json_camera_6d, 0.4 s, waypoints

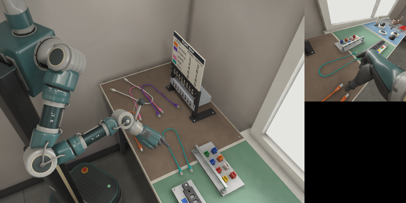R 18 168 1132, 21 35 91, 83 42 -35, 72, tips 15 -12 123, 15 106 124, 6 43 74, -10 40 66, -22 39 60. Base. Camera 1908, 0 -68 -73
{"arm": {"position": [0.018, 0.168, 1.132], "rotation": [0.511, -0.835, 0.205, 0.834, 0.425, -0.352], "gripper": 0.072, "thumb": [0.015, -0.012, 0.123], "index": [0.015, 0.106, 0.124], "middle": [0.006, 0.043, 0.074], "ring": [-0.010, 0.040, 0.066], "little": [-0.022, 0.039, 0.060]}, "base": [0.000, 0.000, 0.000]}

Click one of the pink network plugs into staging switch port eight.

{"arm": {"position": [0.018, 0.168, 1.133], "rotation": [0.511, -0.835, 0.206, 0.834, 0.424, -0.352], "gripper": 0.072, "thumb": [0.015, -0.012, 0.123], "index": [0.016, 0.106, 0.124], "middle": [0.006, 0.043, 0.074], "ring": [-0.010, 0.040, 0.067], "little": [-0.021, 0.039, 0.060]}, "base": [0.010, -0.001, 0.142]}
